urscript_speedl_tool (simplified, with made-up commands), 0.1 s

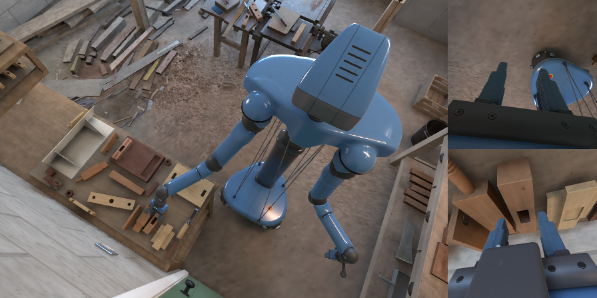R -317 1560 234, -28 87 -41, 83 0 -56, 48. L 693 1568 15, 0 100 -1, -96 0 27, 45. Base. Camera 2443, 5 92 39, 100 -5 0

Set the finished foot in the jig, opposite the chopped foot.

right: speedl(in_tool([0.032, 0.000, 0.079, 0.00, 0.00, 0.00]), a=5)
right: rq_move(126)
left: speedl(in_tool([0.000, 0.000, 0.000, 0.00, 0.00, 0.00]), a=5)
left: rq_move(132)
set_base([0.000, 0.000, 0.00])
